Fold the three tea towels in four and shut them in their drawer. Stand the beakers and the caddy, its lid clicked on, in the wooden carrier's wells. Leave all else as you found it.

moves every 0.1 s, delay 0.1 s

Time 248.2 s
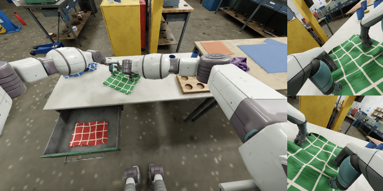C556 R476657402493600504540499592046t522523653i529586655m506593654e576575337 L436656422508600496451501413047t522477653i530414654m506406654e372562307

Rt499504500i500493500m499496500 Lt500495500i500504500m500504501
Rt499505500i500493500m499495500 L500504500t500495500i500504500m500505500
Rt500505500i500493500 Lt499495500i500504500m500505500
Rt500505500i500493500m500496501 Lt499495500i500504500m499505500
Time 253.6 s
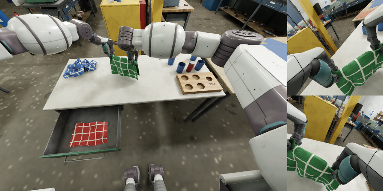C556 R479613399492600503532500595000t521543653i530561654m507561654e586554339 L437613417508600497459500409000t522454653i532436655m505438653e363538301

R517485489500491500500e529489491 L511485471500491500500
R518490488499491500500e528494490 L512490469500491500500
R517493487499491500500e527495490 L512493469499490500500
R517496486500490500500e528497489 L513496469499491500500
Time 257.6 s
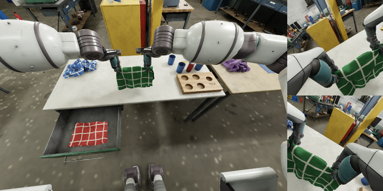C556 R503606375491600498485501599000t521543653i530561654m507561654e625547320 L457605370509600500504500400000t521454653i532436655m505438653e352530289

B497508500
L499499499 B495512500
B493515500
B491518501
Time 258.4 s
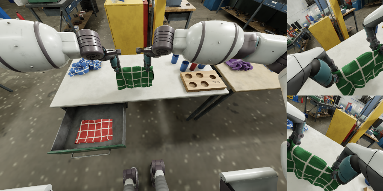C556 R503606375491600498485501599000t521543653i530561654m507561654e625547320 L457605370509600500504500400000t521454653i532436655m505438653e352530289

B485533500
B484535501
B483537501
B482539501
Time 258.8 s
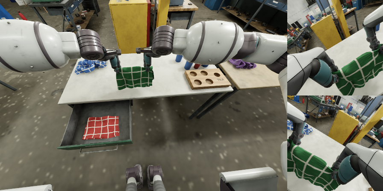C556 R503606375491600498485501599000t521543653i530561654m507561654e625547320 L457605370509600500504500400000t521454653i532436655m505438653e352530289

B482540500
B482541500
L500500500 B481542501
B481542501
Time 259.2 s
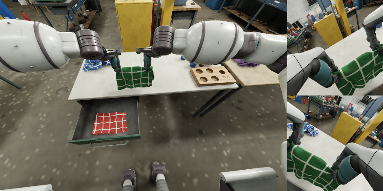C556 R503606375491600498485501599000t521543653i530561654m507561654e626547320 L457605370509600500504500400000t521454653i532436655m505438653e353530289

B481541501
B481541501
B481541501
B482540500
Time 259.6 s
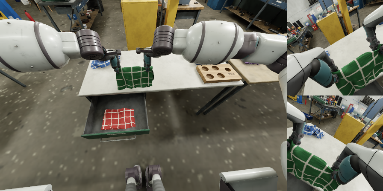C556 R503606375491600498485501599000t521543653i530561654m507561654e626547320 L458605370509600500504500400000t521454653i532436655m505438653e353530289

B483538500
B484536501
B485534501
B486532501
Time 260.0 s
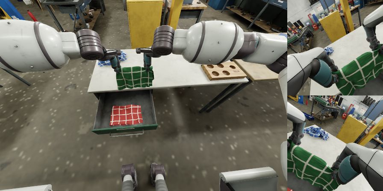C556 R503606375491600498485500599000t521543653i530561654m507561654e626547320 L458605370509600500504500400000t521454653i532436655m505438653e353530290

B487529500
B488526500
B489523500
B490520501
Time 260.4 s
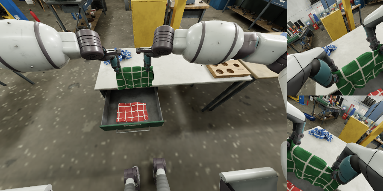C556 R503606375491600498485501599000t521543653i530561654m507561654e626547320 L458605370509600500504500400000t521454653i532436655m505438653e353530290

B492517501
B494514500
B496510500
B497506500
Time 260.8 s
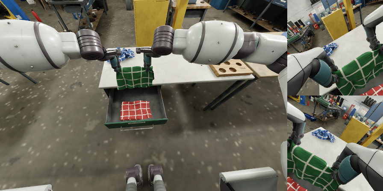C556 R503605375491600498485500599000t521543653i530561654m507561654e626547321 L458605370509600500504500400000t521454653i532436655m505438653e353531290

hold
hold
hold
hold
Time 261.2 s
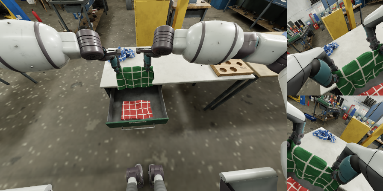C556 R503606375491600498485500599000t521543653i530561654m507561654e626547320 L458605370509600500504500400000t521454653i532436655m505438653e353530289

hold
R499500499 L499501499
R500503494 L500503495
R501507488499500500500 L500507489499500500500
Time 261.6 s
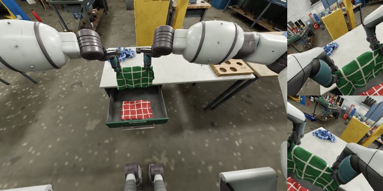C556 R503606374491600498485501599000t521543653i530561654m507561654e626547320 L458605370509600500504500400000t521454653i532436655m505438653e353530289

R501513481498500500500 L500512482498500500500
R500516476497500499500 L500516477497500500500
R500519474497500499500 L500519474496501500500e495506494
R500518474497500499500e502506497 L500519474497501500500e496506495
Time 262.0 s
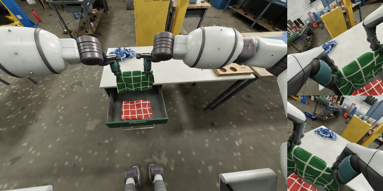C556 R503610368492600496485503599000t521543653i530561654m507561654e626549319 L458610363509600498504497400000t521454653i532436655m505438653e351533288

R501519474496501500500e502506497 L501519475497500500500e496507495
R502519475496500500500 L501520475496500500500e497509496
R502522475497500499500 L501521476496500500500e497510496
R502521476497500499500 L501521477497500500500e497510496
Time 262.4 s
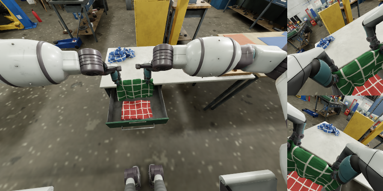C556 R504618357492599491486507599000t521543653i530561654m507561654e627553318 L458618353509599493504493400000t521454653i532436655m505438653e349536286

R501520477497500499500 L502521477497501500500e498509497
R502523476496500499500 L502523476496501500500e499511498
R502523477496500500500 L502522477496500500500e499511498
R502523478496500500500 L502523478496500500500e500511499
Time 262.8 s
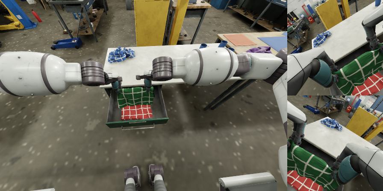C556 R504627347493599487486512598000t521543653i530561654m507561654e628557317 L459627343509599489503488401000t521454653i532436655m505438653e349540284

R502523478496500499500 L502524478496500500500e500512499
R502525478496500499500 L502525478496500500500e500513499
R502525480496500499500 L501524479496500500500e500512499
R502525480496500500500 L502525480496500500500e501513500
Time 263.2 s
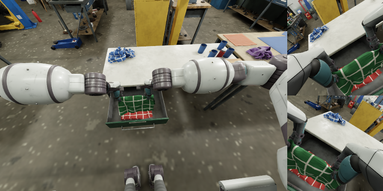C556 R505636338494598482486517598000t521543653i530561654m507561654e628562315 L459636334509598483503483401000t521454653i532436655m505438653e348545284

R502524479497500500500 L502525480497500500500e501513500
R502524479498500500500 L502524479497500500500
R502524478498500499500 L502524478
R502525480498500499500 L501524479498500500500
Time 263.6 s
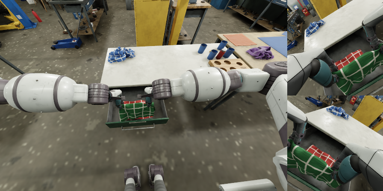C556 R506646329494597478487521597000t521543653i530561654m507561654e628568313 L460646325509597479503479402000t521454653i532436655m505438653e349551283

R501527485498500500500e499513495 L501527485498500500500
R501528494498500500500e498511497 L500528494
R500526507e497508499 L500526507499500500500
R499522519e496507501 L498522518
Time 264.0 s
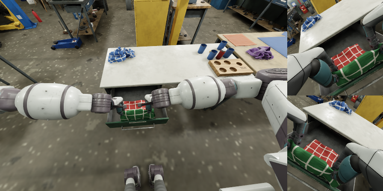C556 R506657323495597475487524596000t521543653i530560654m507561654e627574312 L461657319509597477503476403000t521454653i532436655m505438653e350558283

R498515528e495501504 L497515528
R498512530e494500505 L497513530
R497511530e494500505 L497511531
R498512530502500501500e494502504 L497512529502500499500
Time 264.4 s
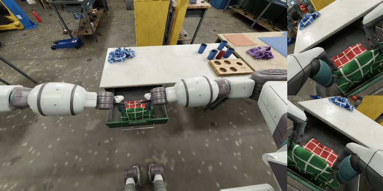C556 R506664332495597475487525596000t521543653i530560654m507561654e625576313 L460664328509597476503475403000t521454653i532436655m505438653e353559287

R499515529e494504504 L497515528
R498517527503500500500e493506504 L497517526503500500500e508506509
R498517527503500500500e492506503 L498517527
R498519526503500501500e492507502 L498519526503500500500
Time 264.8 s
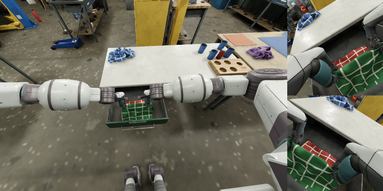C556 R505670344495597476487523596000t521543653i530560654m507561654e622577315 L459670340510597478503477403000t521454653i532436655m505438653e356561290

R499520525504500501500e493508502 L497520525504500500500
R499521524504500501500e492510502 L497522523504500500500
R498521524504500501500e491511501 L497522522504500500500
R498521523505500501500e491511500 L498521522505500500500
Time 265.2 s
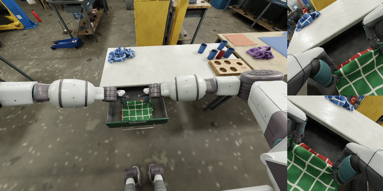C556 R504678354494598481486519597000t521543653i530560654m507561654e618580316 L458678350509598482503481402000t521454653i532436655m505438653e360564294

R499521520505500500500e492511500 L498521519505500500500
R500519516504500500500e493511499 L498519516505500500500
R500514512504500501500e495509499 L498515511
R500510508 L499510508503500500500
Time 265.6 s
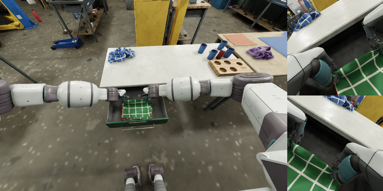C556 R503687363494599486486513598000t521543653i530560654m507561654e615584316 L457687359509599487503487401000t521454653i532436655m505438653e364570295

R500506503
hold
L500500500
L500501499
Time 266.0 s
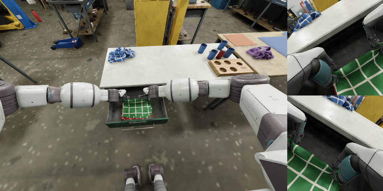C556 R503689365493599488486511598000t521543653i530560654m507561654e614586316 L457689361509599490503489401000t521454653i532436655m505438653e364572296

hold
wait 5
R500500501501500500500t504530489i499482492m500493496 L500500501501500500500t503472488i497520491m501505497
R500501502502500500500t502515495i500497498m499505499 L499500502502500500500t502487495i497506497m500494500
R500501502503500500500t501492499i501519501m499520501 L499501502503500500500t501510500i500484501m500478502
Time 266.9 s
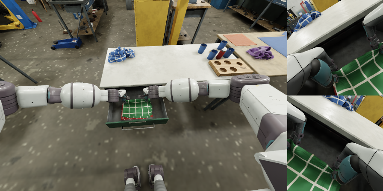C556 R503689365493599489486510599000t521543653i529561654m507561654e614586316 L457690361509599490503490401000t521454653i530436655m506438653e365572295

R500500502503500500500t501479501i501528501m499525501 Lt501523500i503474499m500472502
R500500502503500501500t501475501i500527500m500521500 L500500501502500500500t500528501i502474499m501477501
Rt500483501i500520499m500516500 L501500502503500500500t500518500m500486500
R500501501502500500500t500495499i500508499 L500501501503500500500t500506500m500494500
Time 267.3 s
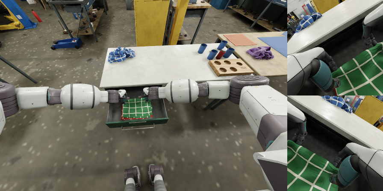C556 R503690366492599493486506599037t521527654i530585655m506585654e614587315 L457690362509599494503493400038t521471653i529413655m506413654e364574294

R499499502503500500500 L500500501503500500500i500499500
R499492501505500501500t500501500 L500492502504500500500
R500483500505500501500 L501483501505500501500
R501473495505500501500e510490498 L501471497505500501500e490489494
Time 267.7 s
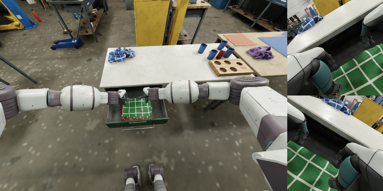C556 R503689367492600497486502599050t522522653i530593654m506593654e615588314 L457689363509600498503498400050t521478653i530407655m506407654e363575293

R501465491504500500500e512485499 L501464491504500500500e487484493
R501461487503500500500e513484498 L500461487503500500500e485482491
R501461486502500500500e513485498 L501462485502500500500e486483491
R501461490e512483499 L500461490502500500500e488481493
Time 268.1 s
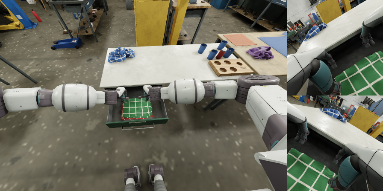C556 R503676364491600503486496599050t522523653i530593654m506593654e619583314 L457676360509600504503504400050t521477653i530407655m506407654e358570290

R501459496501500500500e509482501 L499460496e489480494
R502458501501500500500e509480502 L498458500501500500500e490478495
R504460501501500500500e510479502 L496459501e490478495
R505459502501500500500e510478501 L494459502501500500500e490477493
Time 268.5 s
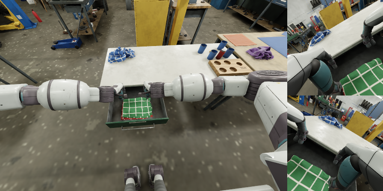C556 R504659362490599505487493599050t522523653i530593654m506593654e624576313 L457659358509599507503507400050t521477653i530407655m506407654e354562287

R506459504501500500500e510478500 L493459503e490478492
R505462505e509480499 L493463503501500500500e491479492
R506469505500500500500e508483499 L494469503e493483494
R505476505 L495477504e494487495
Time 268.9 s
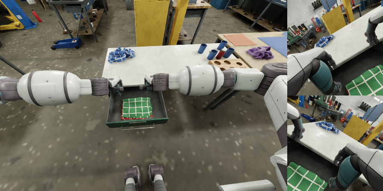C556 R506643363490599507486492599050t522523653i530593654m506593654e628568314 L454643359509599508503508400050t521477653i530407655m506407654e350553284

R503484503501500500500 L496484503e497491497
R501491502 L498491502501500500500
hold
hold
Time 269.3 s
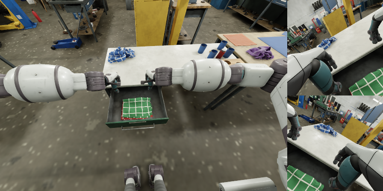C556 R507635365490599508486491599050t522523653i530593654m506593654e630564313 L452635360509599509503509400050t521477653i530407655m506407654e348549282

hold
hold
hold
R502501499501496500500
R505503498502492500500
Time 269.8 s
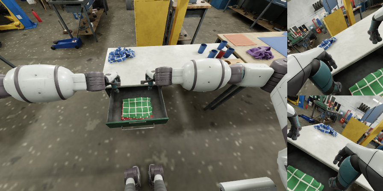C556 R507635365490599508486491599050t522523653i530593654m506593654e630564313 L452635360509599509504509400050t521477653i530407655m506407654e348549282

R508505497504487501500
R509507496505484501500
R510508495505482501500
R509510495505482502500e520494481
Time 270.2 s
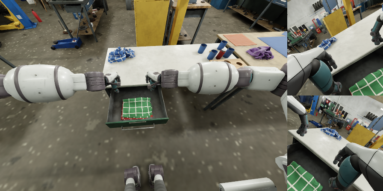C556 R510638363488599512468485594050t522523653i530593654m506593654e636563308 L452636360509599509504509400050t521477653i530407655m506407654e348549282

R507511496505481502500
R507512497505481502500
R506513497506482502500
R506515496506482502500
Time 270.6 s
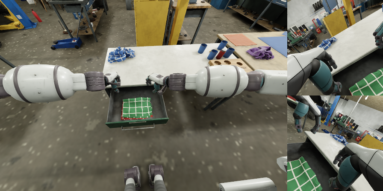C556 R513641362483597515445478580050t522523653i530593654m506593654e643561301 L452635360509599509504509400050t521477653i530407655m506407654e348549282

R505516496505482501500
R504515498505482501500
R502517497505482502500
R502518497504482503500
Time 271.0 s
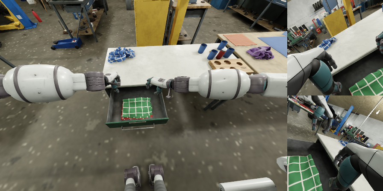C556 R514648360477596518427471562050t522523653i530593654m506593654e646560297 L452635360509599509504509400050t521477653i530407655m506407654e348549282

R502519497503482505500
R502520498502482507500
R501523498502482508500
R500525499502482508500
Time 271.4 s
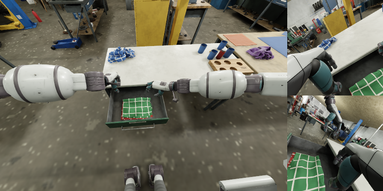C556 R515656359465593515417462540050t522523653i530593654m506593654e645559298 L452635360509599509504509400050t521477653i530407655m506407654e348549282

R499527499502482507500
R498527499502483507500e483514515
R498526498502484506500
R498525497501486506500
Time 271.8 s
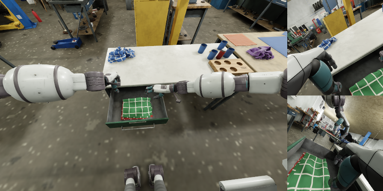C556 R514666358453588509414452517050t522523653i530593654m506593654e640562304 L452635360509599509504509400050t521477653i530407655m506407654e348549282

R498518499501490504500
R498514499501493503500
hold
R500503500
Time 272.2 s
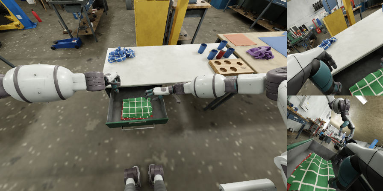C556 R513673357447585503415447505050t522523653i530593654m506593654e634568308 L452635360509599509504509400050t521477653i530407655m506407654e348549282

R500500500
hold
R500499500
R501494500499503498500 L500499501500500501500
R502487500499507497500 L499497502
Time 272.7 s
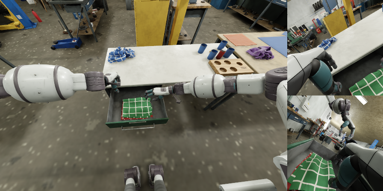C556 R513673357447585503415447505050t522523653i530593654m506593654e633568309 L452635360509599509504509400050t521477653i530407655m506407654e348549282

R503478501498512495500 L498494504500500502500
R503473500498515494500 L496494505499500503500
R502470501498517493500 L495493507500500503500
R501471501498517493500 L493494509500500503500
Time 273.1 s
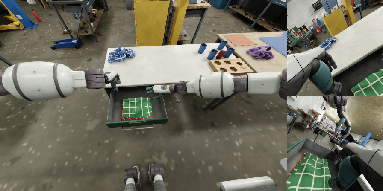C556 R514664358455589509414454521050t522523653i530593654m506593654e639562305 L451633362505599509503509400050t521477653i530407655m506407654e348548283

R500471502498517493500 L492495511500500503500
R499472503498517493500 L492495513e502492503
R499474503498517493500 L492496514500499502500
R498474504497517494500 L491495514500499503500
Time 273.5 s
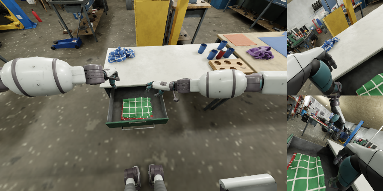C556 R515653359468593516418464543050t522523653i530593654m506593654e645557299 L448631366502600509503509400050t521477653i530407655m506407654e349546284

R497475508497518495500 L489497516
R495474515497518496500 L487496519
R492474523496518496500 L484497522499500500500e499492500
R489473532496518496500 L482497525
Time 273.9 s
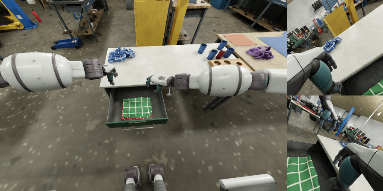C556 R514643364478596518429472565050t522523653i530593654m506593654e645556299 L443630373500600509504509400050t521477653i530407655m506407654e349544285

R486474540496517497500 L481496528
R486475545497517497500e472490531 L481497528
R486478547497517497500e468489533 L481497528500500500500
R485481548497517497500e465490533 L481498528
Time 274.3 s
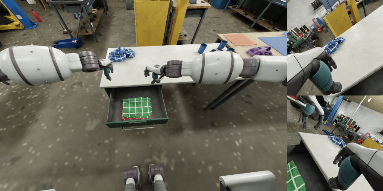C556 R509633380487598516446479582050t522523653i530593654m506593654e637553309 L436628384500600507504507400050t521477653i530407655m506407654e349541285

R485487549497517497500e461494533 L482499528500500500500
R485491550497516496500e459495532 L482498528500500500500
R485495551497511497500e461495528 L483500528499500500500
R486498551497506498500e463495525 L484501528499500500500
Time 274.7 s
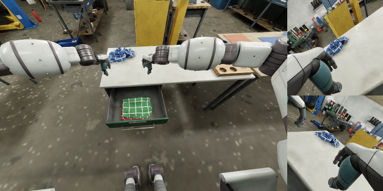C556 R504628399495599512465487593050t522523653i530593654m506593654e622550322 L428628396500600507503507400050t521477653i530407655m506407654e351540287

R487500552497503498500e464495522 L485502527499500500500
R487502552497503499500e462497521 L485504525498500500500
R487502553497503499500e460499520 L486503526
R487504552497502499500e458501519 L487505525498500500500
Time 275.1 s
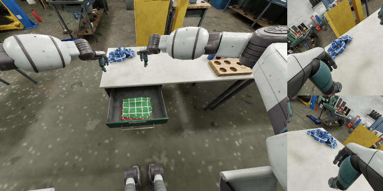C556 R498628420497600507470493595050t522523653i530593654m506593654e607548332 L422629407500600504503504400050t521477653i530407655m506407654e354539291

R487506552498502499500e455504518 L487507523
R488505552498502499500e453505516 L489505523499500500500
R489507547498502499500e454507513 L490506519499500500500
R491508541499501499500e457509510 L492506516
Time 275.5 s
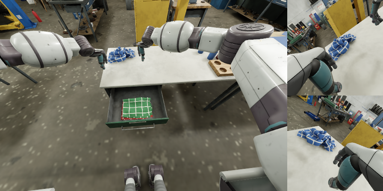C556 R493630440499600501473499596050t522523653i530593654m506593654e589549339 L417631416500600501503501400050t521477653i530407655m506407654e358539296

R493507531500501499500e465508507 L493504512499500501500
R496505522 L496502509
R498503512 L499501504
R500501505501500500500
